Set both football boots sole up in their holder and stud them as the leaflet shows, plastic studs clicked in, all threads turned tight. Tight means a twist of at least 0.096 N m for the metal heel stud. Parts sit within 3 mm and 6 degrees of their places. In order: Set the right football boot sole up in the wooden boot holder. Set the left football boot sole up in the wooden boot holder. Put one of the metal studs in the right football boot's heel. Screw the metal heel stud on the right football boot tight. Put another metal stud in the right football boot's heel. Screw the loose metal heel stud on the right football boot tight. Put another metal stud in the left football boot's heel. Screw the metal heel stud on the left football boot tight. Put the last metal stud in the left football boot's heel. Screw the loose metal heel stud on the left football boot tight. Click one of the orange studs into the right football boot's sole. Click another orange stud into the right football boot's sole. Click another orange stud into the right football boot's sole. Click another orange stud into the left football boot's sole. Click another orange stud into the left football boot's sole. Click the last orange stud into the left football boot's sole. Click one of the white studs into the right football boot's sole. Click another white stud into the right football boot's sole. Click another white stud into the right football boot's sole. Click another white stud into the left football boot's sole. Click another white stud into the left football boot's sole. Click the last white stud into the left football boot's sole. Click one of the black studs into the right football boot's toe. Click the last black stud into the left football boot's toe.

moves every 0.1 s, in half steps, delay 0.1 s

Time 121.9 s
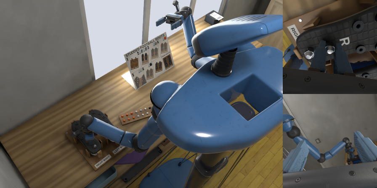C552 R541738556436487424424524560094e599786535 L436869439500600499481501598019e511819412

L500500500
L500500500500500500510
L500500500500500500506
hold
hold
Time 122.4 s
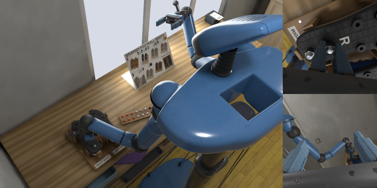C552 R541738556436487424424524560094e599786535 L436869439500600500483500598019e511820412

hold
hold
L500498500
L500492500
L502482500
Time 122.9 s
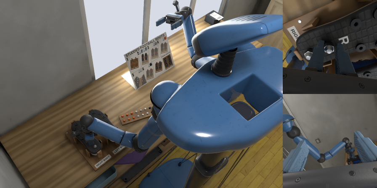C552 R541738556436487424424524560094e599786535 L436869439500600500483500599025e511820412

L506474503
L511468508
L523466520
L540470532500498500500
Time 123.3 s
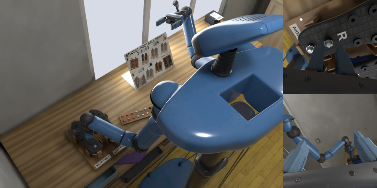C552 R541738556436487424424524560094e599786535 L437864440500600500483500599025e511820413

L558480547500496500500
L572490559500496500500
L580498564500496500500
L583502567500496498500
